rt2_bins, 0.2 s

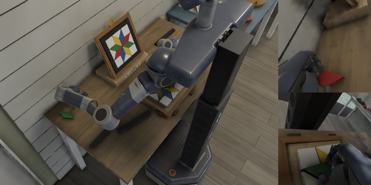R 166 -47 38, -6 -5 -100, -71 71 1, 20, tips 17 22 107, 17 70 108, 6 45 64, -10 42 57, -22 41 52. L 526 372 22, 0 0 -100, -60 80 0, 29, tips 16 -16 107, 16 -77 108, 6 -44 74, -10 -40 66, -21 -39 60. Base. Camera -289 823 1243, 37 -47 -80, -78 -62 0

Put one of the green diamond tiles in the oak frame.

0 128 128 125 126 131 127 241 128 128 128 128 128 128 128 128 128 128 128 128 128 128 128 129 128 125 128 128 126 178 128 128 128 128 128 128 128 128 128 128 128 128 128 128 128 128 128 128
